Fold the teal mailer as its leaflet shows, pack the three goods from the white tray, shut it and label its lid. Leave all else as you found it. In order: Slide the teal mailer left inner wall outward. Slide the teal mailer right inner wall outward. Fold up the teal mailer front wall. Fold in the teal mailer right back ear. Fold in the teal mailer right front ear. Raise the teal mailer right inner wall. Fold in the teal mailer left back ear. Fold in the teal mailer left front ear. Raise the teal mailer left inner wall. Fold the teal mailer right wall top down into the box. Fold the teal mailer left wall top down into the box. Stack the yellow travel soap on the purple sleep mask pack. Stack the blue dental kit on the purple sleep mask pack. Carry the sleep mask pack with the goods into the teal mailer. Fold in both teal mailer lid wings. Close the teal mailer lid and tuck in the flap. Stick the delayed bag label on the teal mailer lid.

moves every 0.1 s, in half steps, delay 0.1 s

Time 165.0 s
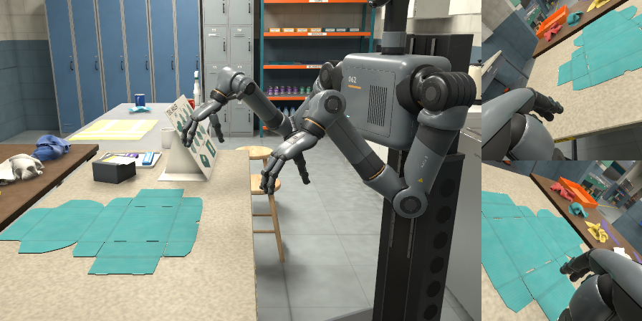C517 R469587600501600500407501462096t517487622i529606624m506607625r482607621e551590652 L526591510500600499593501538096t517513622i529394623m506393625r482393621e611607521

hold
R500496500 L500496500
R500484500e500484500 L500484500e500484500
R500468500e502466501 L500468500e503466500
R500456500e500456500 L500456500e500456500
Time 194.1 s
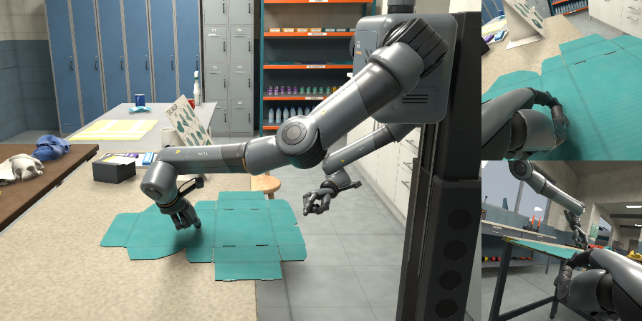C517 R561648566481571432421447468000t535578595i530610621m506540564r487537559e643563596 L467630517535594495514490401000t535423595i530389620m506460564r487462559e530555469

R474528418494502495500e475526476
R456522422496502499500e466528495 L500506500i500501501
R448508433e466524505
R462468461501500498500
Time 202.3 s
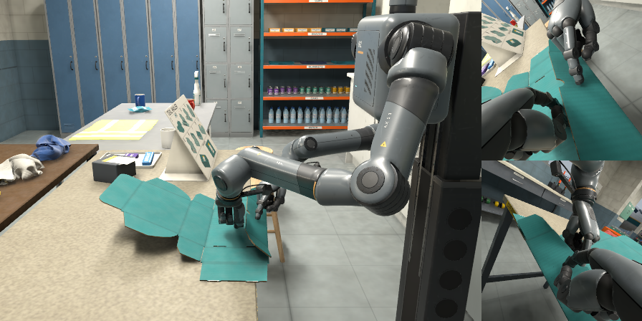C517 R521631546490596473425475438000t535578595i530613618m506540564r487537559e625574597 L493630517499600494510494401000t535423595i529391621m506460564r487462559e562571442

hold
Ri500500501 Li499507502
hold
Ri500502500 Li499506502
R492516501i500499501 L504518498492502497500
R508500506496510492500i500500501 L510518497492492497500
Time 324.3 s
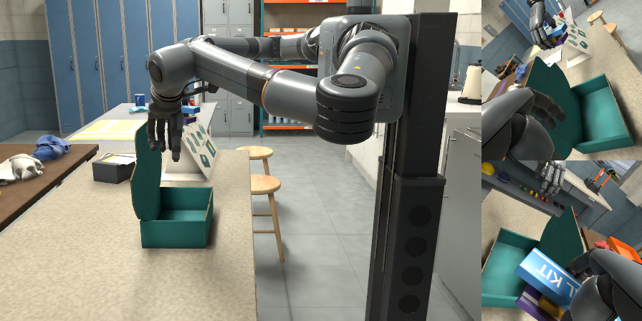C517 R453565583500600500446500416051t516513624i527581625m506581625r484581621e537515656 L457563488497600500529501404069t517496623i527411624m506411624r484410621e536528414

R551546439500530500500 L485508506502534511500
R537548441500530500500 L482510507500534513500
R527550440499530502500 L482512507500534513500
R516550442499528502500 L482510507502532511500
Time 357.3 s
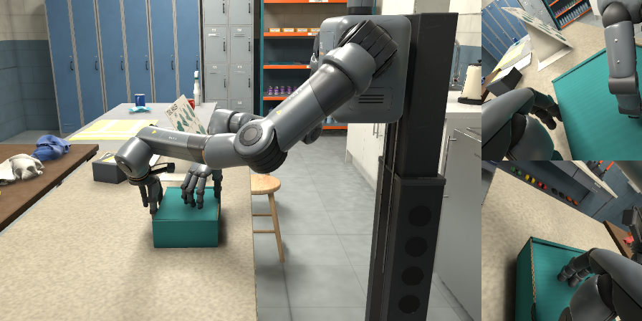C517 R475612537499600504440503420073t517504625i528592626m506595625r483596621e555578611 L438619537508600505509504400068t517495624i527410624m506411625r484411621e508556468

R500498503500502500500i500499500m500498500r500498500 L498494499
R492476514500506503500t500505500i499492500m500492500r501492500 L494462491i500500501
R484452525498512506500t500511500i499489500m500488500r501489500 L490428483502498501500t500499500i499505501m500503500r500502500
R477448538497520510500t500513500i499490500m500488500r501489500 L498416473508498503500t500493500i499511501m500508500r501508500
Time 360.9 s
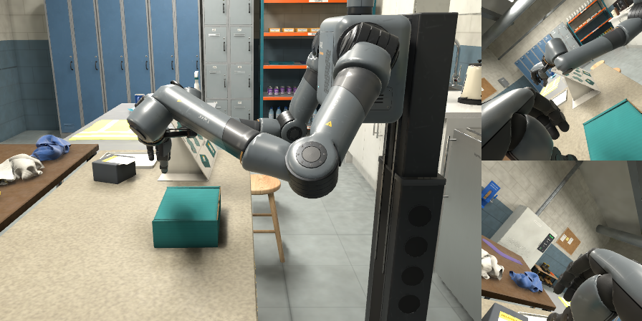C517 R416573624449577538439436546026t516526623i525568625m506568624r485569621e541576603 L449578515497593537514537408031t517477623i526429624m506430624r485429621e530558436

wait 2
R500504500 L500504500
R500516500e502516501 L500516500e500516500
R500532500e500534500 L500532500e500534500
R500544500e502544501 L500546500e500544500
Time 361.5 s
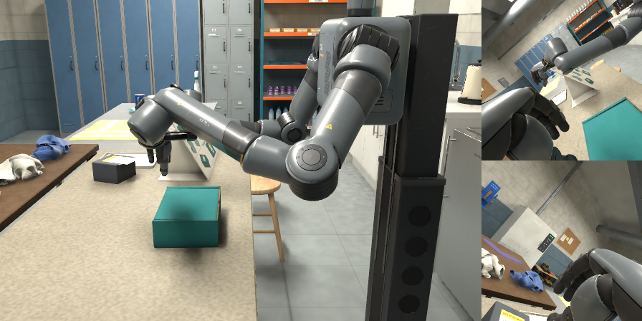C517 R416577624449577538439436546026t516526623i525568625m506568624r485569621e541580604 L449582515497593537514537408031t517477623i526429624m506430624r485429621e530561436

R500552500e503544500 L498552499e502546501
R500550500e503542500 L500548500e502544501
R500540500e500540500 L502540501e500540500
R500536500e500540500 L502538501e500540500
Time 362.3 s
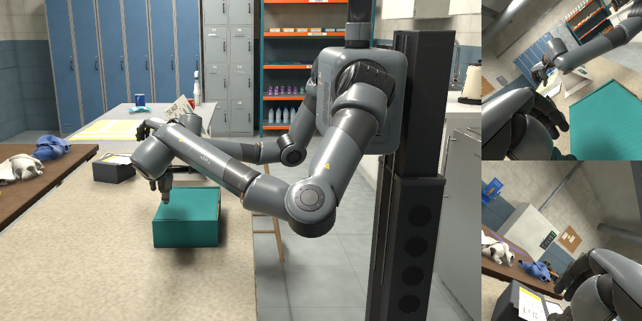C517 R416595624449577538439436546026t516526623i525568625m506568624r485569621e541597604 L449599515497593537514537408031t517477623i526429624m506430624r485429621e529579436

hold
hold
hold
R490536520507500510500
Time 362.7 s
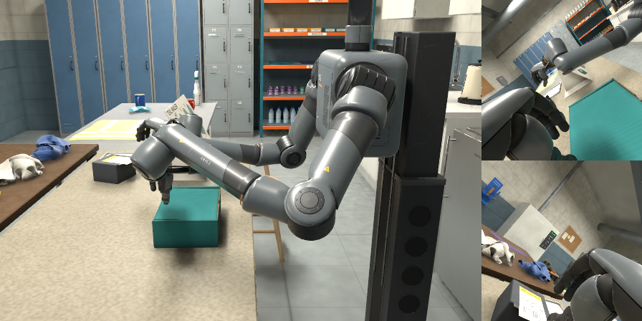C517 R416594624449577538439436546026t516526623i525568625m506568624r485569621e541597604 L449599515497593537514537408031t517477623i526429624m506430624r485429621e529579436

R481572538514500518500
R478586546514500518500 L500502500
R476578542511498518500t500501500i500499500m500498500r500498500
R473560532509498514500t501503500i500498500m500499500
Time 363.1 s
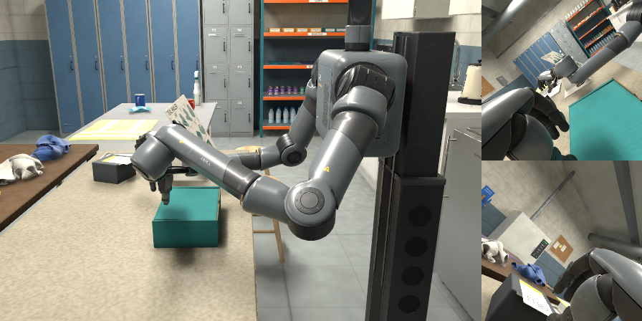C517 R411610633439565546448424539025t516526623i525568625m506568624r486568621e542596610 L449599515497593537514537408031t517477623i526429624m506430624r485429621e530579436

R472536524506500509500t500501500i500499500m500499500
R468516519t501503500i500498500
R468506516t500499500i500501500
R468502513500498500500i500501500
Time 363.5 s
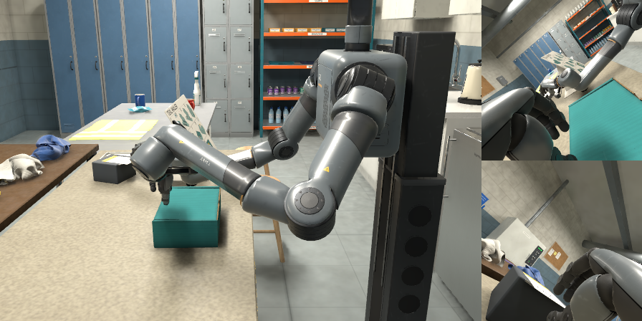C517 R404615638437561548451421537021t517528623i525566625m506567624r486567621e534591612 L449599514497593537514537408031t517477623i526429624m506430624r485429621e530579436

R469502512i500501500
R480500507
R493500502
hold
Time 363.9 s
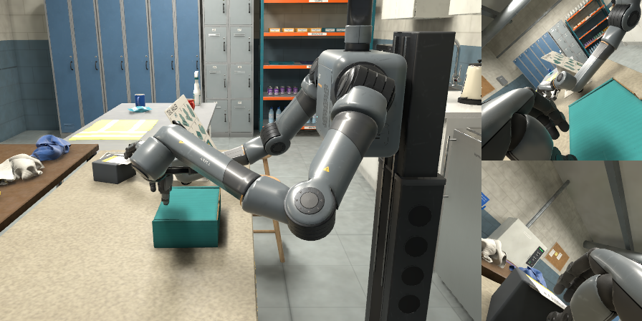C517 R399615640437561547451421537024t517527623i525567625m506567624r486567621e529588613 L449599514497593537514537408031t517477623i526429624m506430624r485429621e530579436

Rt500502500i500498500m500498500r500497500
Rt500504500i500495500m500496500r500494500
Rm500496500
Rt500504500i500495500m500496500r501494500
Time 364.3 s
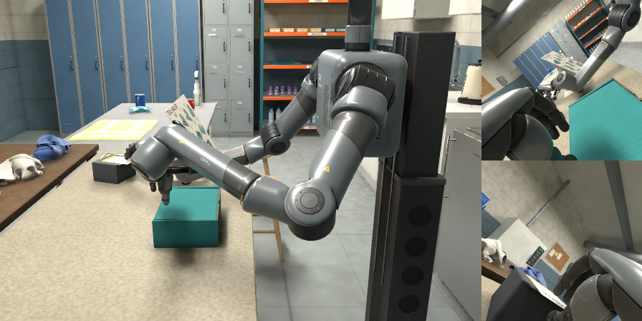C517 R400615640437561547451421537017t517530623i525563625m506564624r486562621e529588613 L449599514497593537514537408031t517477623i526429624m506430624r485429621e530579436

Rt500503500i500495500m500496500r501494500
Rt500503500i500495500m500496500r501494500
Rt500503500i500495500m500496500r501494500
Rt500504500i500495500m500496500r500495500
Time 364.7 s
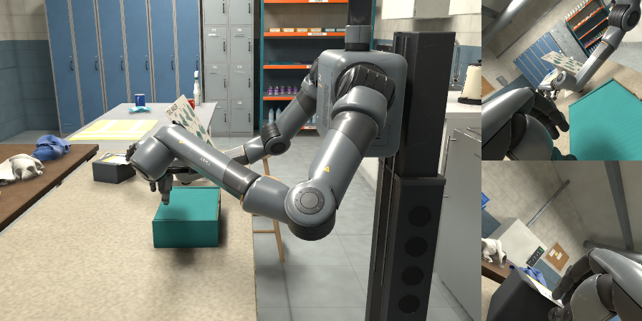C517 R400615640437561547451421537008t517533623i524557625m506559624r487555621e529588613 L449599514497593537514537408031t517477623i526429624m506430624r485429621e530579436

Rt500504500i499494500m500495500
Rt500504500i500500499m500495500r500499499
Rt500501500i500497499m500500499r500498499
Rt501508498i500494498m500499499r500498499
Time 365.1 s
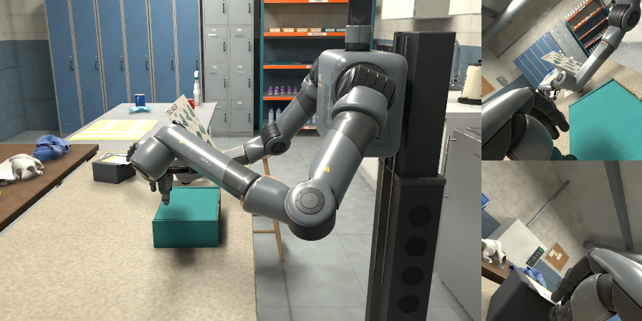C517 R400615639436561547451421537004t517535624i524555625m506556625r487553621e529588613 L449599514497593537514537408031t517477623i526429624m506430624r485429621e530579436

Rt502515495i499490497m500496498
Rt502519492i499488495m500495498r500497499
hold
Rt502518493m500494497r500496498
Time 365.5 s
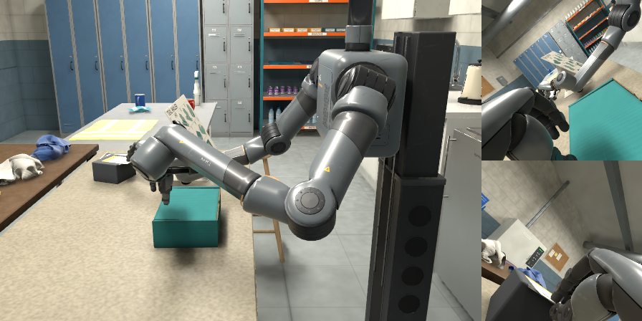C517 R400615639436561548451420536001t517537623i524553625m506556624r487553621e529588613 L449599514497593537514537408031t517477623i526429624m506430624r485429621e530579436

Ri499489496
hold
hold
R499494502495500496500
R497482500495500494500
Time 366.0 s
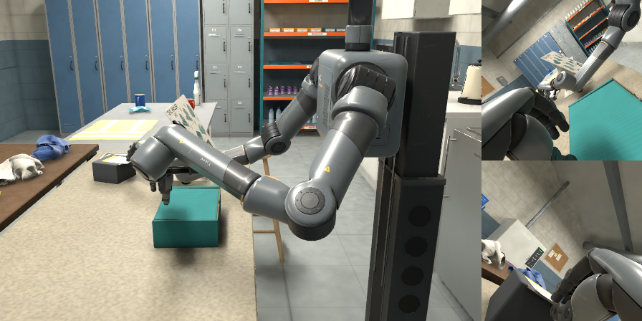C517 R400615639436560548452420536000t517538623i524553625m506555624r487553621e529588613 L449599514497593537514537408031t517477623i526429624m506430624r485429621e530579436

R498474496495500494500
R500470493495500496500
R504466485495500494500
R505464484495500494500
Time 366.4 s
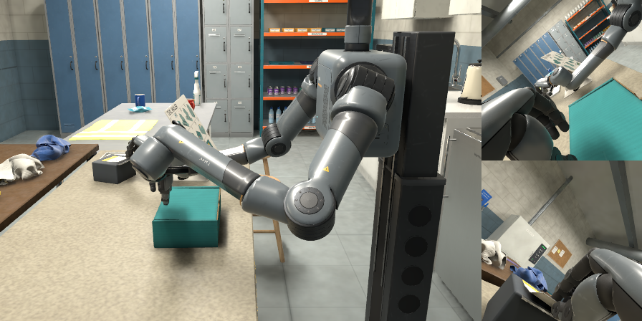C517 R399609639439565545448424539000t517541622i524552625m506554623r487551620e531590610 L449599515497593537514537408031t517477623i526429624m506430624r485429621e529579436

R506466482495500494500
R507466480495502494500
R510462477495502494500
R514456475493500492500
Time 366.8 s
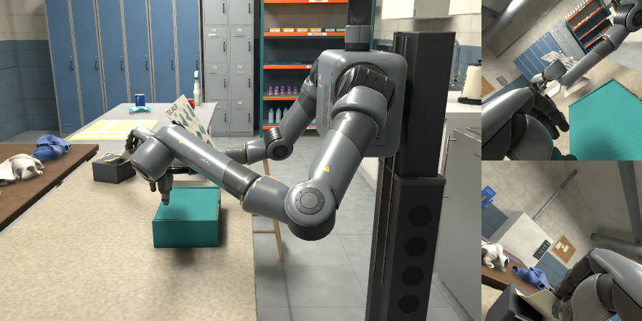C517 R401602634443570543444429542000t516541622i524552625m506554623r487549619e531592605 L449599514497593537514537408031t517477623i526429624m506430624r485429621e530579436

R519448472494500491500t503513495i499489495m500495498r500501501
R524442468494502491500e501504486
R527440468494502491500e499498504
R526444469494500491500e497496508
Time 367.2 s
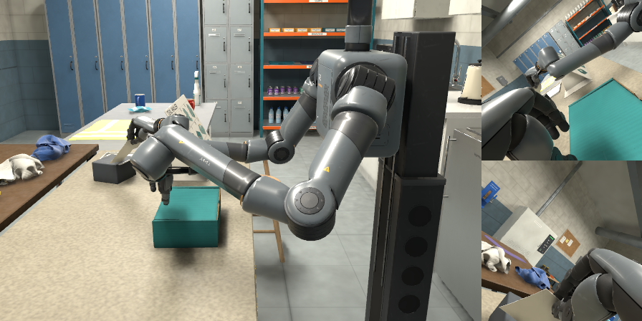C517 R405590627448576539440435546000t517541622i524552624m506554624r487550620e532593603 L449599514497593537514537408031t517477623i526429624m506430624r485429621e530579436

R516464479495500494500e496496502
R506488492e498498499
hold
hold
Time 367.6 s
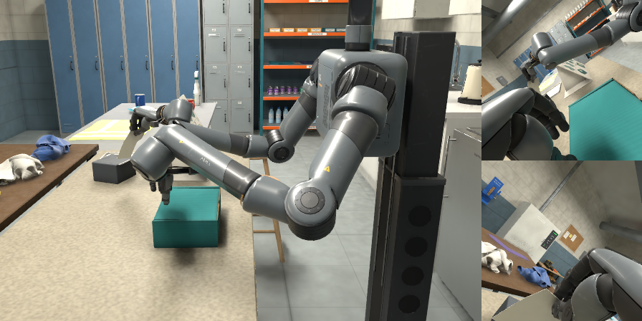C517 R408584623450579537438438548000t517541622i524552624m506554624r487550620e531592603 L449599514497593537514537408031t517477623i526429624m506430624r485429621e530579436

B499500500
B490500500
B475500501
B462500502
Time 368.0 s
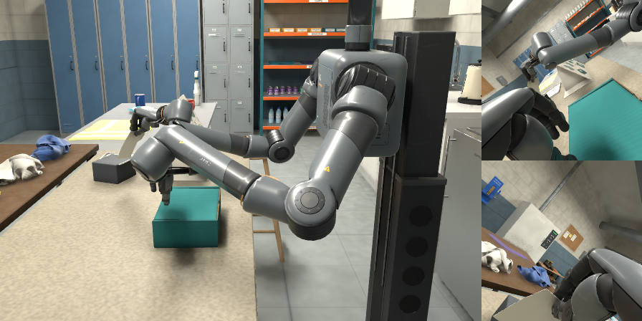C517 R410585624451579537437438548000t517541622i524552624m506554624r487550620e537592603 L451600515498593537514537408031t517477623i526429624m506430624r485429621e534579436

B456500504
B459500504
B472500504
B488500503
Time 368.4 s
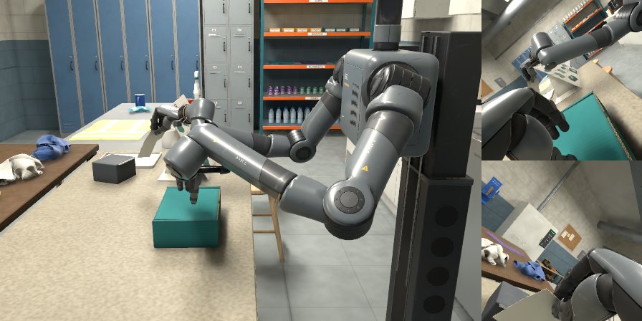C517 R431583623450578537438438548000t517541622i524552624m506554624r487550620e553592602 L471598514497593537514537408031t517477623i526429624m506430624r485429621e551579435

hold
hold
hold
hold
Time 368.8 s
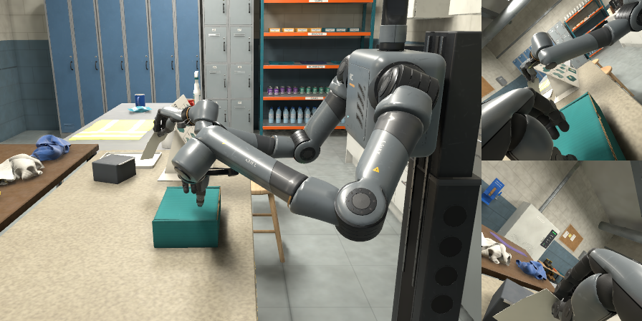C517 R429585621450579537437438547000t517541622i524552624m506554624r487550620e553592602 L471600512497593537515537408031t517477623i526429624m506430624r485429621e552579434

R504498501500498500500
hold
R497502500
hold
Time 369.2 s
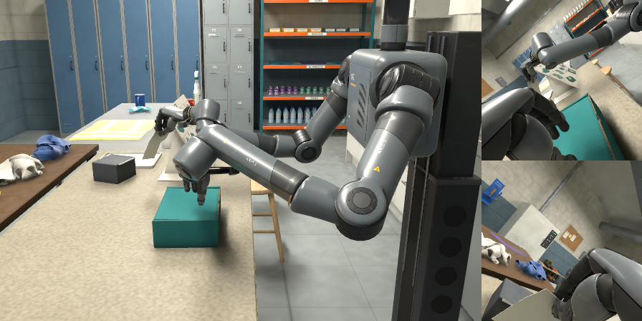C517 R430584622450579536437438547000t517541622i524552624m506554624r487550620e553592602 L471599513497593537514537408031t517477623i526429624m506430624r485429621e552579435

Rm500494497r500499500
R504500491500498500500
R515502456503494500500
R526504422507490498500e521512498
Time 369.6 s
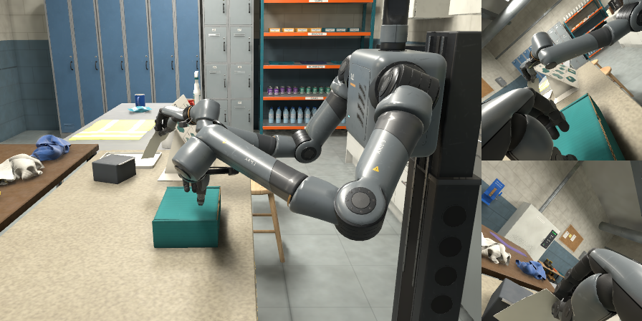C517 R430584621450579536437438546000t517541622i524552624m506554623r487549620e554593602 L471599513497593537514537408031t517477623i526429624m506430624r485429621e552579435

R533504407507488498500e522510507
R534504405507486498500e521512496
R533506407507486498500e517512488
R530504407507486498500e509504502
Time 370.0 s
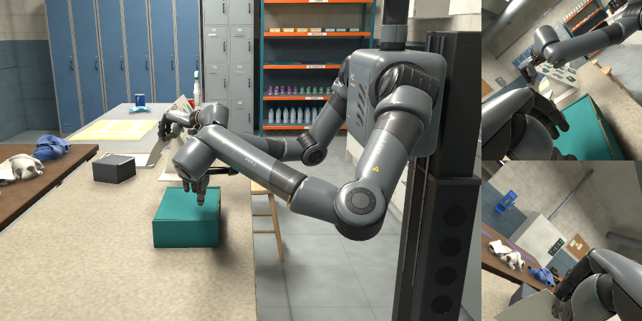C517 R437585602448577536432437537000t517541622i524552624m506554623r487549620e559595602 L471599513497593537514537408031t517477623i526429624m506430624r485429621e552579435

R530504407505486496500e504502501
R533504407505488496500e505504486
R534506408507488498500e500500493
R536506409507486498500e497498500
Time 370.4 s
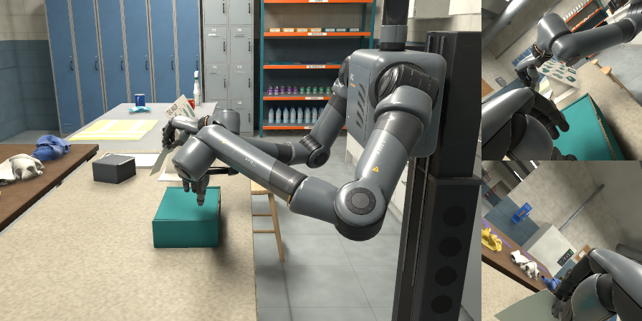C517 R444586579446577534427437526000t517541622i524552624m506554623r487549620e560596600 L471599513497593537514537408031t517477623i526429624m506430624r485429621e552579435

R539506412508486496500e500502490
R541506413507488498500e493498492
R543506413505488496500e490496497
R547508415505488496500e492498491
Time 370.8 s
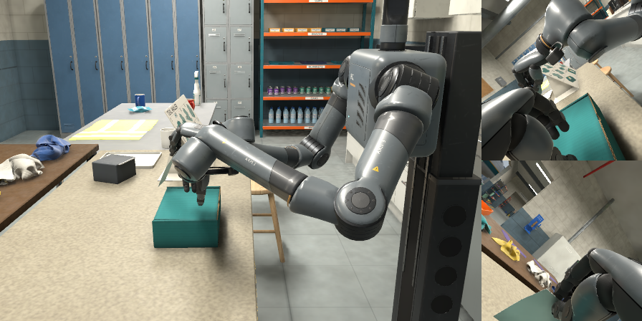C517 R452587561444575534424436516000t517541622i524552624m506554623r487549620e560596599 L471599513497593537514537408031t517477623i526429624m506430624r485429621e552579435

R548508413505488496500t503512496m500494497r500499499e484494491
R543506423505488496500e487494488
R524504455504492498500e496498489
R507502488e498502496
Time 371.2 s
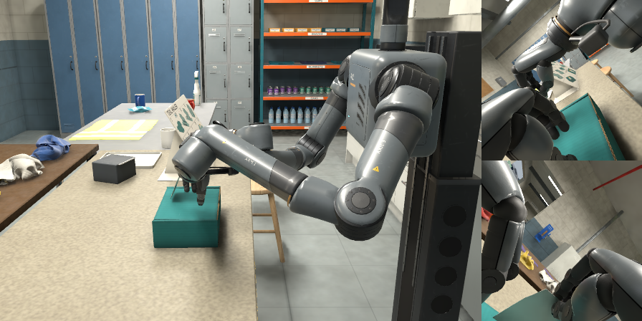C517 R462589541442575532422438505000t517540622i524552624m506553623r487548619e557595596 L471599513497593537514537408031t517477623i526429624m506430624r485429621e552579435

Re500502500
hold
R500504500 L499500502
R506520499 L490502507
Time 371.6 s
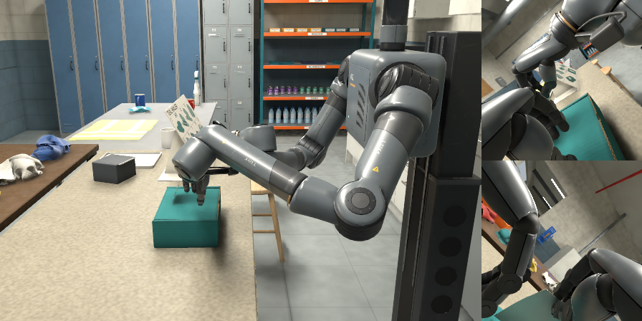C517 R462589541442575532422438505000t517540622i524552624m506553623r487548619e557595596 L471599513497593537514537408031t517477623i526429624m506430624r485429621e552579435

R511534498499502502500 L478502513
R514540501499502504500 L474504518
R517540500t502515494i499490496r500501501 L474504518
R523538500500500503500i499490496 L475502516
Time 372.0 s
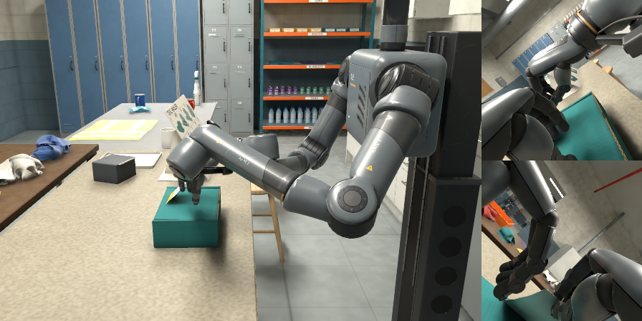C517 R465596541441574532423436506000t517539623i524551624m506553623r487548619e561597598 L467600516497593537514537408031t517477623i526429624m506430624r485429621e547578439

R524534498499500504500 L475502516
R523534500499500504500r500499500 L475504516
R520532500499500504500 L475504516
R517534500500500503500e510502513 L474502515
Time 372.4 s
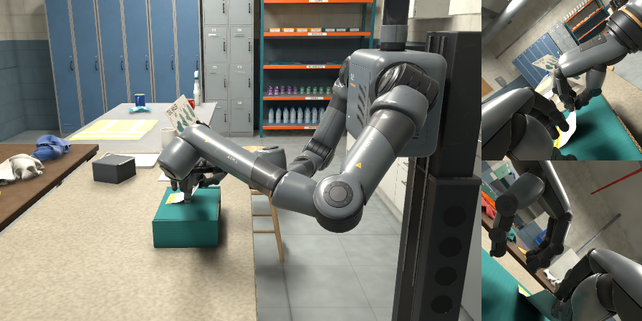C517 R470604541439572532425434506000t517540622i524551624m506553623r487549620e566599600 L461601520497593537514537408031t517477623i526429624m506430624r485429621e542577443

R516528499500500503500 L475502516
R510516500500500503500 L475504516
L475504516
Rr500498499 L475502516
